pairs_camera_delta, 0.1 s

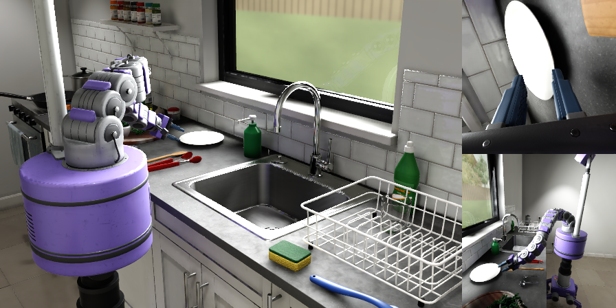R -224 -83 2189, 67 31 68, -39 92 -3, 34. Base. Camera 1613, -2 -94 -33

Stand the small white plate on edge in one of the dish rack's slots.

position x=+3 y=+5 z=+2 rotation rx=+0.2 ry=-0.3 rz=+0.2 | base forward=+0 left=+0 turn_left=+0.0
